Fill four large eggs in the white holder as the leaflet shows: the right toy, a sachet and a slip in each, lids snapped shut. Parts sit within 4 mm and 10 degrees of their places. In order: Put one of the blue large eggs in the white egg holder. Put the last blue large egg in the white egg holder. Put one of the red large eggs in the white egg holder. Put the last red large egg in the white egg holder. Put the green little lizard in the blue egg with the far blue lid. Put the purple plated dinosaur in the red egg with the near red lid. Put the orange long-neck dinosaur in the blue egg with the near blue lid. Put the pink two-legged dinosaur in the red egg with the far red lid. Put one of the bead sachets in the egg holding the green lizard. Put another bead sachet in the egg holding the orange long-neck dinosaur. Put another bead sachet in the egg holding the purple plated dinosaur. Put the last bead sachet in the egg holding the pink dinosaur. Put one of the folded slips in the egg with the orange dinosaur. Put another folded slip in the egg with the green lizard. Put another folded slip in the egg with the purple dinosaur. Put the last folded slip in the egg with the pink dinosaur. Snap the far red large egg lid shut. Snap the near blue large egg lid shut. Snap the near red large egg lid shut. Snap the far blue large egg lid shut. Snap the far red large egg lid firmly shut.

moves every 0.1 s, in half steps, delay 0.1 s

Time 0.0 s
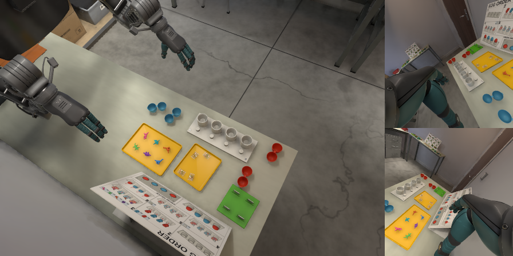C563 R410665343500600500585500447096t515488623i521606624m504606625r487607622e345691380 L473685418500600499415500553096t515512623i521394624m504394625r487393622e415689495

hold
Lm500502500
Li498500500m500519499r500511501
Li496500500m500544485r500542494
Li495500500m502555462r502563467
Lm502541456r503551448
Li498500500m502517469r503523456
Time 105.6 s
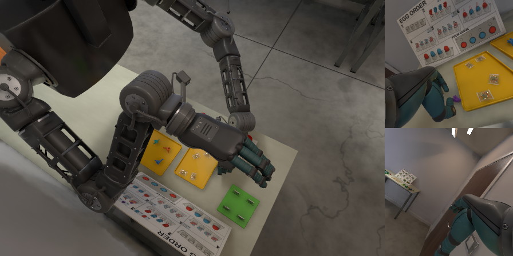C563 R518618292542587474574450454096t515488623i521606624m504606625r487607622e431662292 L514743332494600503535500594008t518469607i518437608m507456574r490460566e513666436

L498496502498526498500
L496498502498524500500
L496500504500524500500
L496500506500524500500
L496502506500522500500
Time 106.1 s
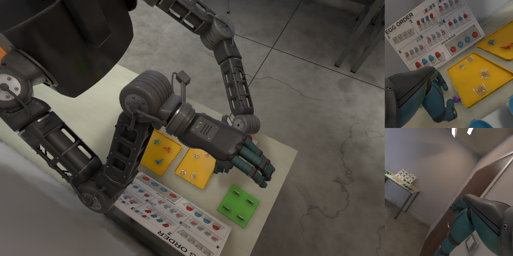C563 R518618292542587474574450454096t515488623i521606624m504606625r487607622e431662292 L513742332496600503557500582014t518473607i517432607m507456574r490460566e513665432

L496502504500516500500
L498500502500508500500
hold
L500500500
hold
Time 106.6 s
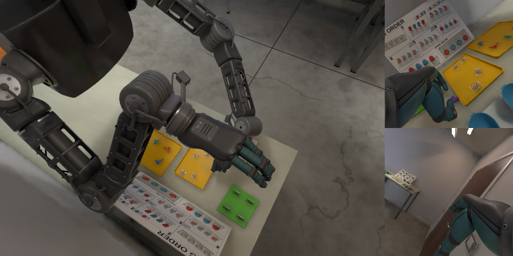C563 R518618292542587474574450454096t515488623i521606624m504606625r487607622e431662292 L512742333497600503566500575014t518473607i517432607m507456574r490460566e513665430

L500502500
L498512500500496500500
L498520500500494500500
L498524500500494500500
L500524500500494500500
L500524500
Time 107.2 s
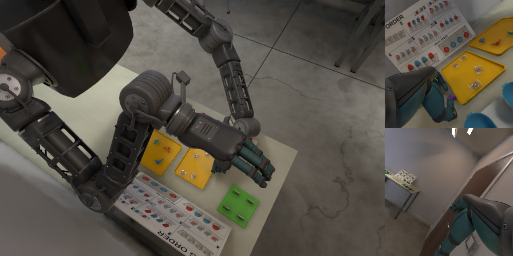C563 R517618292542587474574450454096t515488623i521606624m504606625r487607622e430662292 L512746333496600503564500577014t518473607i517432607m507456574r490460566e512666430

L500522500
L500518500
L500512500
hold
hold
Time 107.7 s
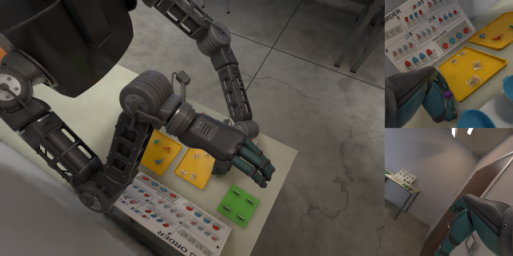C563 R518618292542587474574450454096t515488623i521606624m504606625r487607622e431662292 L512751333496600503563500578014t518473607i517432607m507456574r490460566e509668428

Lt500499500i500501501
Lt500495500i501505501
hold
Li501505500
Li500506500
Lt500499500i500506500
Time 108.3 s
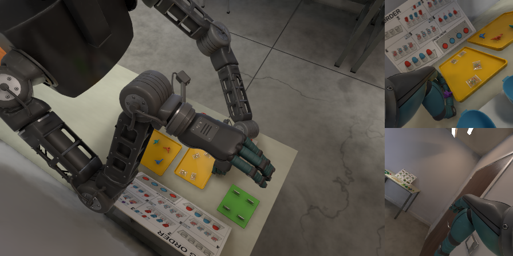C563 R518618292542587474574450454096t515488623i521606624m504606625r487607622e430662292 L512751333496600503563500578007t518469607i518438608m507456574r490460566e509668428

Lt500498500i501506500
Lt500497500i501506500
Lt500496500i501506500
Lt500500499i500501499r500500499
Lm500500498r500500498
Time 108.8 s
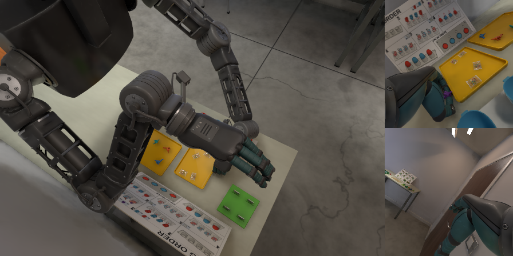C563 R518618292542587474574450454096t515488623i521606624m504606625r487607622e430662292 L512751333496600503563500578001t517467608i519445609m507456574r490460566e509668428

L500502502
Lt500498499i500502499m500500498r500500498
hold
hold
hold
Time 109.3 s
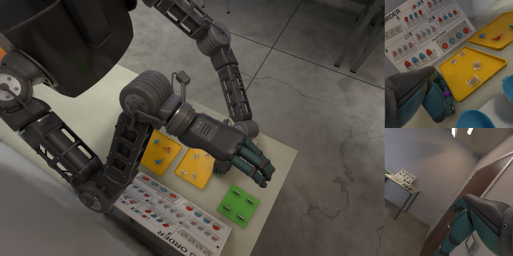C563 R518618292542587474574450454096t515488623i521606624m504606625r487607622e431662292 L512751333496600503563500578001t518466606i519445608m507456572r490460564e509668428

L500496500
L500492500
L500484500500498500500e512488505
L502478500502496500500e513486509
L506468502504488504500
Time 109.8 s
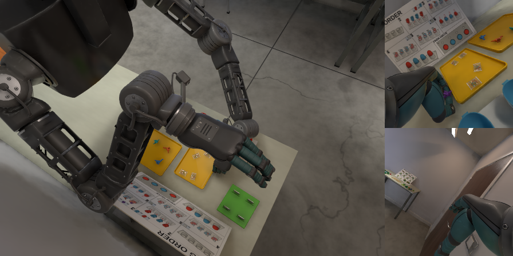C563 R517618292542587474574450454096t515488623i521606624m504606625r487607622e430662292 L512749333496600503562500578001t518466606i519445608m507456572r490460563e511667429

L506464502506478506500
L512460507505470510500
L519458511505462512500
L527458520507454516500
L531462524507448518500
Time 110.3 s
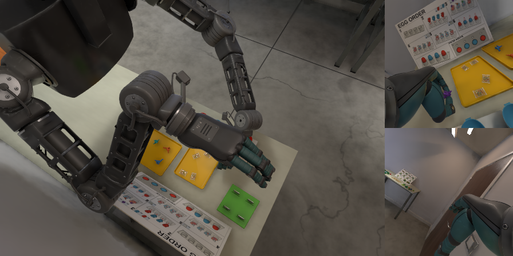C563 R518618292542587474574450454096t515488623i521606624m504606625r487607622e430662292 L514740335489599506544500590001t518466606i519445608m507456572r490460563e514664436

L534468526505446520500
L536472526503446520500
L536476526501446520500e507486555
L536478528499446520500
L536480530497446520500
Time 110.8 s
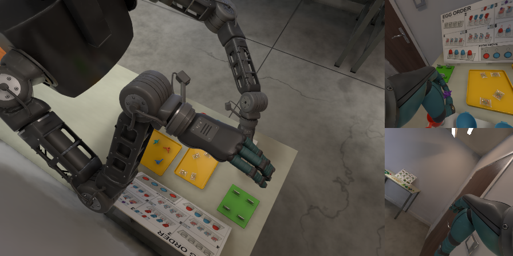C563 R518618292542587474574450454096t515488623i521606624m504606625r487607622e430662292 L524730342468595497491500600001t518466606i519445608m507456572r490460563e517661450

L538482532495446520500
L540484535493446520500
L540490537491446517500
L540498535491450515500
L534508532491456513500
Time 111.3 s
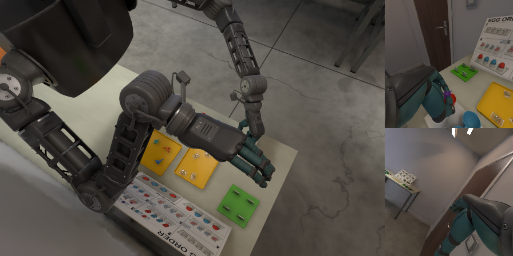C563 R518618292542587474574450454096t515488623i521606624m504606625r487607622e430662292 L534726350459587473445500583001t518466606i519445608m507456572r490460563e515659466

L525522522491464511500
L513532513492474507500
L506532504496486504500
L502528502
L500520500500498500500
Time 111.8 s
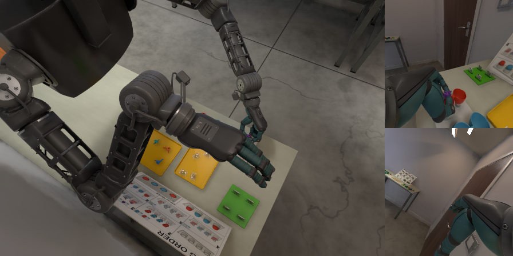C563 R517618292542587474574450454096t515488623i521606624m504606625r487607622e430662292 L538732354461582458426500568001t518466606i519445608m507456572r490460563e510662471

L500512500m500500499
L500506500i500501500m500500499
Lt500501500i500499500m500500501
Lt500504501i500497500m500500501
Lt500506501i499495499
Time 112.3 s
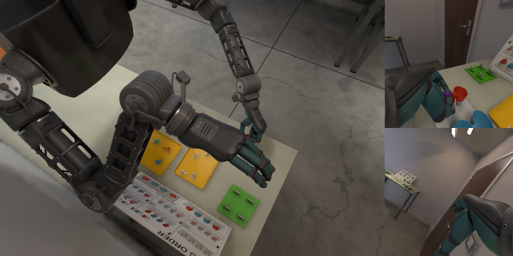C563 R518618292542587474574450454096t515488623i521606624m504606625r487607622e430662292 L538734354461582457426500567002t518467606i518444609m507456572r490460563e510663471

Lt499511501i498487499m500500501r500500501
Lt500505500i499489499r500500502
Lt500502499i499493500m500500502
Li500499500
Lr500500501
hold
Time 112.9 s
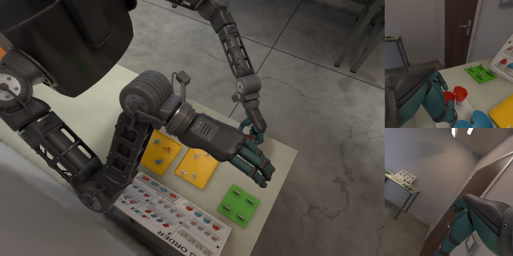C563 R518618292542587474574450454096t515488623i521606624m504606625r487607622e430662292 L538734354461582457426500567016t517475606i517431608m507456574r490460566e510663471

hold
L500490500
L498480500500502500500i500499500
L494466500502508498500
L484458497504518496500
L460464493506530494500
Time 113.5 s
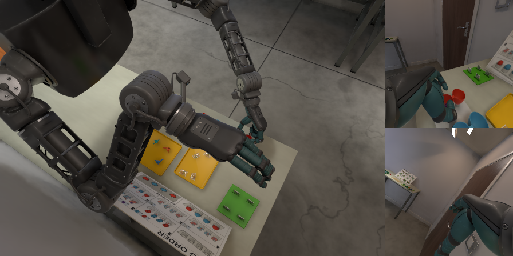C563 R517618292542587474574450454096t515488623i521606624m504606625r487607622e430662292 L537729354461583460429500570017t517475606i517431608m507456574r490460566e510662472

L436478492507542490500
L421492489507552488500e517488485
L417500489507558486500
L421506489507560486500
L421512489505560486500
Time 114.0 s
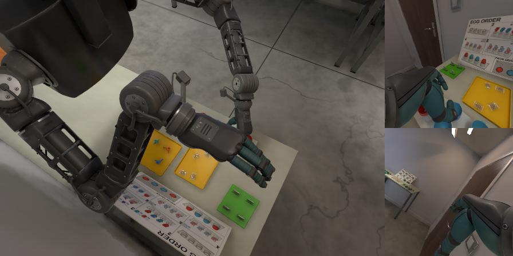C563 R518618292542587474574450454096t515488623i521606624m504606625r487607622e431662292 L521725352457588480460501591017t517475606i517431608m507456574r490460566e514658469

L425514489503560484500
L426514491501562484500
L428516491499562484500
L428518491497560484500
L428518491495560484500e503506454
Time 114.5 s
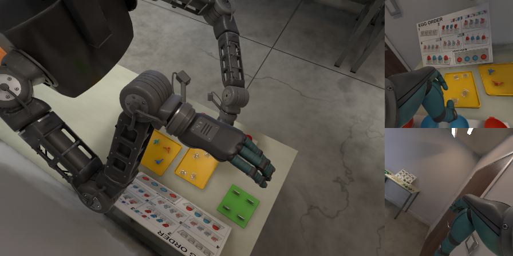C563 R518618292542587474574450454096t515488623i521606624m504606625r487607622e431662292 L500730350469595506520501598017t517475606i517431608m507456574r490460566e515661459

L428518493495560486500
L426518493493560486500
L422518493491560487500
L416520495489560487500
L416522497489558489500
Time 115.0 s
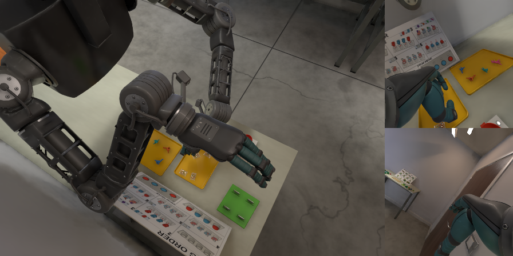C563 R518618292542587474574450454096t515488623i521606624m504606625r487607622e430662292 L480735349488599511569500572017t517475606i517431608m507456574r490460566e515664446

L420520497489552491500
L428518495490544493500
L442516496492532495500
L458512497494522498500
L478506501498512500500
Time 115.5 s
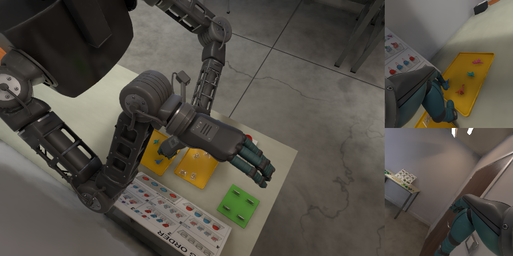C563 R517618292542587474574450454096t515488623i521606624m504606625r487607622e430662292 L462740347498600505592500539017t517475606i517431608m507456574r490460566e511668436

L494500500
hold
hold
L500500500
Le490512507
Le473530514
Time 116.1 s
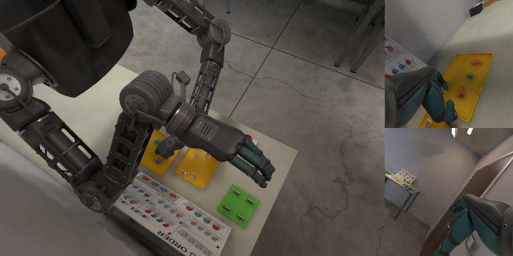C563 R518618292542587474574450454096t515488623i521606624m504606625r487607622e430662292 L460740347498600504593500536017t517475606i517431608m507456574r490460566e510669434

Le461540518
Le457540517
L500502500e455538515
Le455536513
hold
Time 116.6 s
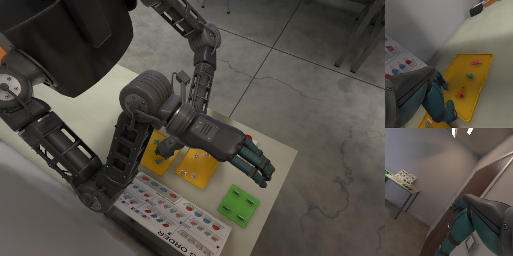C563 R518618292542587474574450454096t515488623i521606624m504606625r487607622e430662292 L460740347498600504593500536017t517475606i517431608m507456574r490460566e500678438

hold
hold
hold
hold
L491506511t500502500i500499500
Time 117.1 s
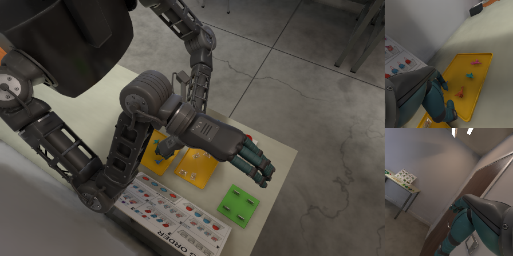C563 R518618292542587474574450454096t515488623i521606624m504606625r487607622e431662292 L460740347498600504593500536017t517475606i517431608m507456574r490460566e497681439

L485516521
L482530525
L487536519
L493534512
L496526506
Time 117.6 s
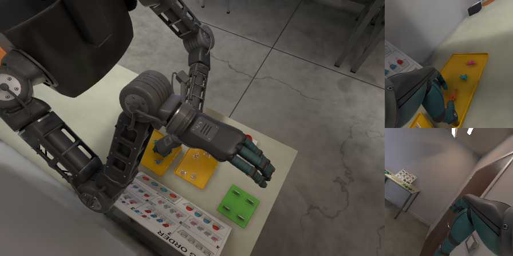C563 R517618292542587474574450454096t515488623i521606624m504606625r487607622e431662292 L457745352498600504593500536019t517477606i517430608m507456574r490460566e495682442

L498518502
L500512500
hold
Lt499500500
Lt500495500i500505500
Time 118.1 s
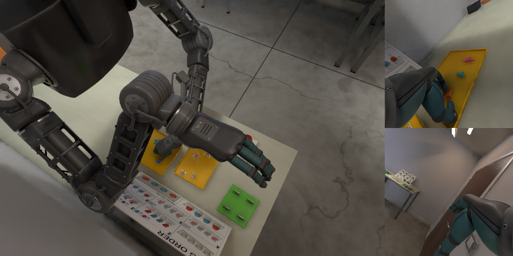C563 R518618292542587474574450454096t515488623i521606624m504606625r487607622e431662292 L457750352498600504593500536019t517477606i517430607m507456574r490460566e494683442

hold
hold
L500502500i500504500
Lt500498500i500504500
Lt500498500i500504500
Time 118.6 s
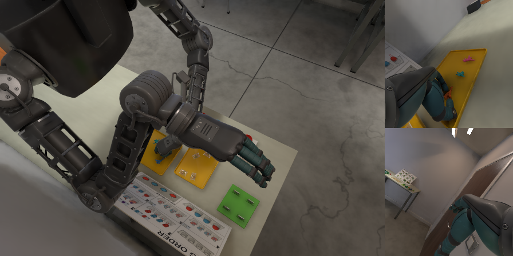C563 R518618292542587474574450454096t515488623i521606624m504606625r487607622e431662292 L457750352498600504593500536012t517472606i518435607m507456574r490460566e494683442

Lt500497501i500504501
Lt500496501i500504501
Lt500496500i500504500
Lt500499500i500502500
Lt500499499i500502499m499500499r500500499
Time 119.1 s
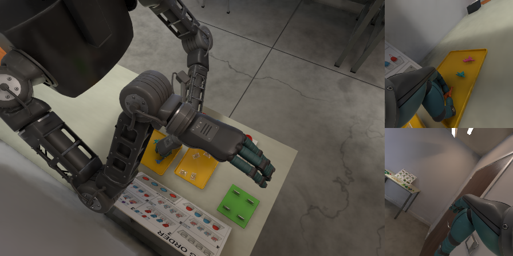C563 R518618292542587474574450454096t515488623i521606624m504606625r487607622e431662292 L457749352498600504593500536005t517468607i518441608m507456574r490460566e494683442

Lm500500497r500500497
Lt501498499i501503499
Lm500500497r500500497
Lm500500497r500499498
hold
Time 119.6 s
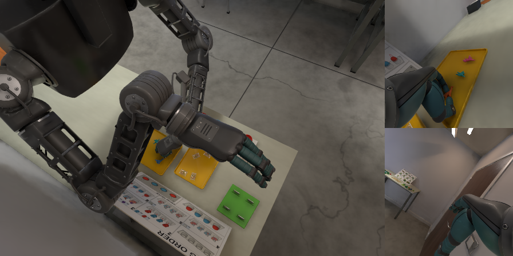C563 R518618292542587474574450454096t515488623i521606624m504606625r487607622e431662292 L457750352498600504593500536005t518468606i519441608m507456571r490460563e494683442

hold
L500500502i500503499r500500499
L500496502
L500490502t499500499i500502499
L502482500m500500501r500500501
L506472498502494500500
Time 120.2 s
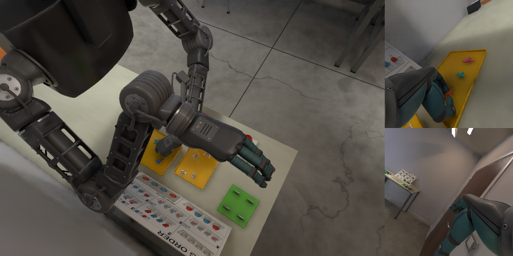C563 R517618292542587474574450454096t515488623i521606624m504606625r487607622e431662292 L457749352498600504593500536005t518468607i518441608m507456569r490459561e494683443

L510462499506486502500r500500502
L524458504510476505500m500500501
L540458505512466507500
L558460508515456509500
L567464510517450513500
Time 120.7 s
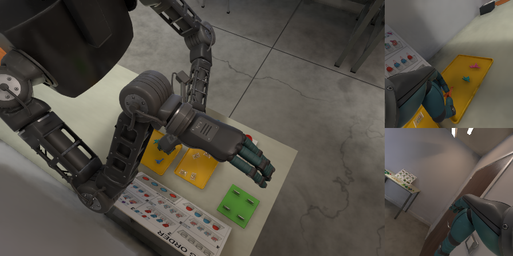C563 R518618292542587474574450454096t515488623i521606624m504606625r487607622e431662292 L462739353494599510586500552005t517469606i518441608m507456570r490459563e497681446

L573472511517446517500
L575478513517442519500
L577482513515440521500
L575484513513440521500
L575488515509440523500
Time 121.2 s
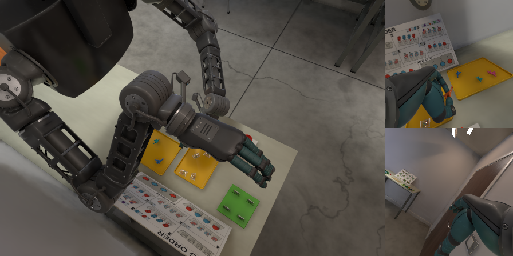C563 R518618292542587474574450454096t515488623i521606624m504606625r487607622e431662292 L480732356471594516550500587005t517469606i518441608m507456570r490459563e500678457

L575490515506440524500
L577490517504440524500
L577490517500440524500
L579494519498442524500
L581496519496442524500
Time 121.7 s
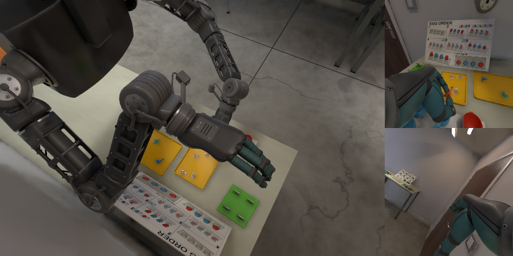C563 R518618292542587474574450454096t515488623i521606624m504606625r487607622e431662292 L500728360446584498496500600005t517469606i518441608m507456570r490459563e497676469

L579498519495446520500
L571504519493454518500
L557514514493464514500
L542522509495474510500
L520526505498486504500
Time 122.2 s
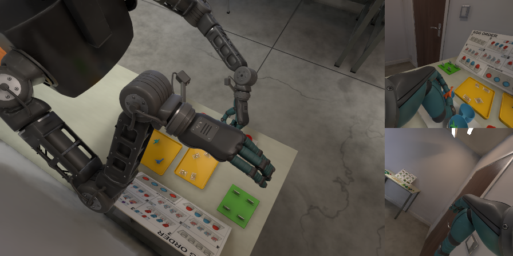C563 R518618292542587474574450454096t515488623i521606624m504606625r487607622e431662292 L519728364439573467453500588005t517469606i518441608m507456570r490459563e493675476

L506526502
L500520500
L500512498500500500500
L500504498i500501500
L500502500t500501500i500499500
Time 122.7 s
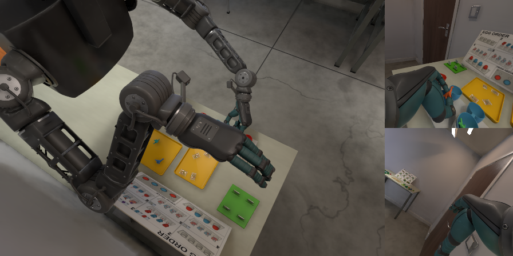C563 R518618292542587474574450454096t515488623i521606624m504606625r487607622e431662292 L522734364440571463447500585005t517469606i518441608m507456570r490459563e491677475

Lt500504501i500497500
Lt500506501i500495500
Lt500506500i499492500m500500502r500500501
Lt500503500m500500503r500501502
Lr500501502
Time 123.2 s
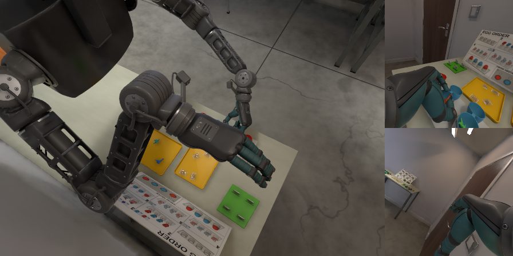C563 R518618292542587474574450454096t515488623i521606624m504606625r487607622e431662292 L522734364440571463447500585012t517473607i518437608m507456570r490459563e491677475

Lr500500502
Lm500500501
Lr500500501
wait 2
L500492500
L498480500t499501500i499498500
L494466498502508498500
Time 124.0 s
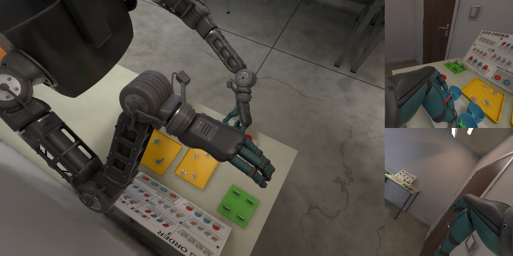C563 R518618292542587474574450454096t515488623i521606624m504606625r487607622e431662292 L522733364440571463447500585017t517475607i517432608m507456574r490460566e491677475

L486460495502518494500
L469464488505532490500
L449476485505542486500
L433488480505552482500
L427500479505558480500
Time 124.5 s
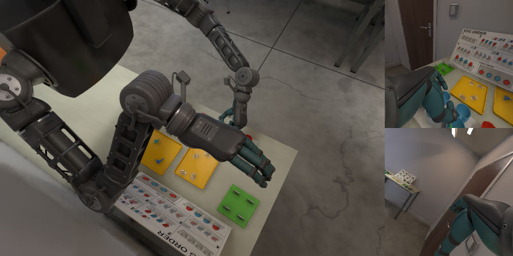C563 R518618292542587474574450454096t515488623i521606624m504606625r487607622e431662292 L513725362439577481471500596018t516476607i517430608m507456574r490460566e496674474

L429506477503562480500
L433510480499562480500
L435512482497562478500
L437514484495562478500
L437516484493562480500
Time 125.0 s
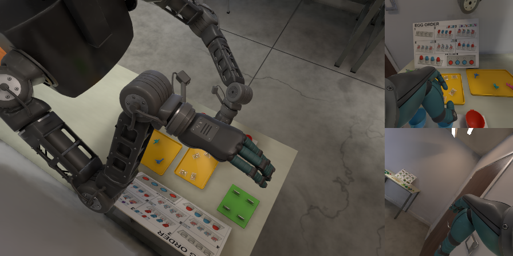C563 R518618292542587474574450454096t515488623i521606624m504606625r487607622e431662292 L497727358452587510521500598018t516476607i517430608m507456574r490460566e501676461

L437518486491560481500
L437518486487560483500
L437516486485562483500
L435518488485562485500
L433518488483560487500
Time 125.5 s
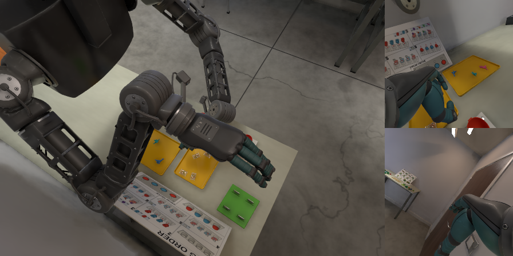C563 R518618292542587474574450454096t515488623i521606624m504606625r487607622e431662292 L481732355479596521571500571018t516476607i517430608m507456574r490460566e501678448

L431520488483560491500
L429520487480560493500
L433522488482554493500
L439520490484544495500
L452514493488532497500
